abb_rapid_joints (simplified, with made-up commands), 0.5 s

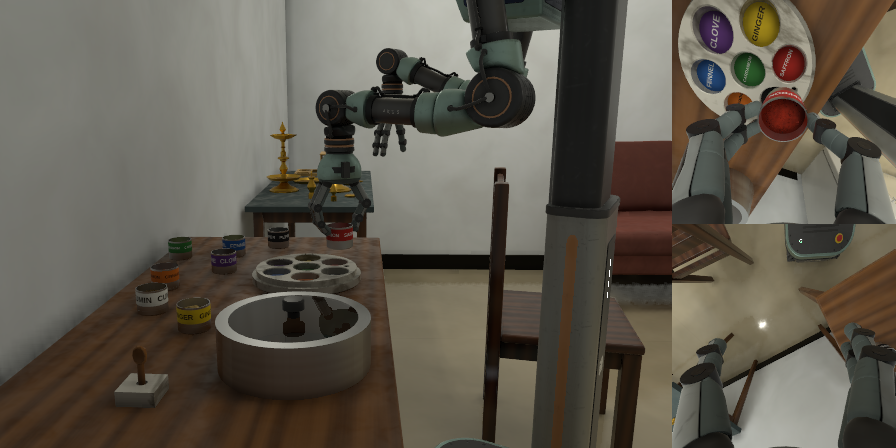R joints 6 0 109 0 -115 -90, 435 -238 233, 0 0 -100, 0 100 0, 126, tips 0 -75 146, 12 74 147, -12 74 147. L joints -20 3 113 3 -93 52, 307 250 119, -1 0 -100, -63 -78 0, 45, tips 0 31 145, 12 -31 147, -12 -31 147. Torso joints 931. Base. Camera -301 1246 373, 52 -83 -21, -85 -53 -1
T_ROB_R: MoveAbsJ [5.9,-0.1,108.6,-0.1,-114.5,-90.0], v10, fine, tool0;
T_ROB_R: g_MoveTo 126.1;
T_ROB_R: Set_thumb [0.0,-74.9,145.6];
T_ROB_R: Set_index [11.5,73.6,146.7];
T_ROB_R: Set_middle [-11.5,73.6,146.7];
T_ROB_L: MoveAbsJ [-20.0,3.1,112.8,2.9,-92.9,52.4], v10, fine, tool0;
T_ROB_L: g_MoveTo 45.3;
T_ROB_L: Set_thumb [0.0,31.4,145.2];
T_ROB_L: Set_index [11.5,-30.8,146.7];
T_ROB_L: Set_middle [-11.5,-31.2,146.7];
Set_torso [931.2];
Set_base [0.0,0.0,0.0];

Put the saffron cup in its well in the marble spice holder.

T_ROB_R: MoveAbsJ [5.6,-0.2,109.0,-0.2,-114.6,-90.1], v150, fine, tool0;
T_ROB_L: MoveAbsJ [-20.3,3.2,113.1,3.0,-92.8,52.4], v150, fine, tool0;
T_ROB_L: g_MoveTo 30.8;
T_ROB_L: Set_thumb [0.0,16.5,141.0];
T_ROB_L: Set_index [11.5,-17.9,143.7];
T_ROB_L: Set_middle [-11.5,-17.3,143.8];
Set_base [11.0,3.4,-7.3];
